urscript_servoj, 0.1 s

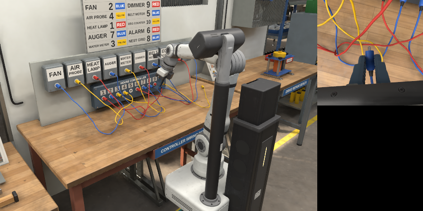R joints 9 -15 114 12 59 -32, 448 -20 150, 38 12 -92, 32 -95 1, 14. Torso joints 213. Base. Camera -616 932 661, 68 -61 -40, -67 -75 1
servoj([0.1532, -0.2583, 1.9963, 0.2060, 1.0368, -0.5545])
rq_move(222)
set_torso([0.213])
set_base([0.000, 0.000, 0.0000])

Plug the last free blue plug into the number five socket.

servoj([0.0400, -0.2511, 1.9767, 0.0923, 0.9840, -0.2276])
rq_move(254)
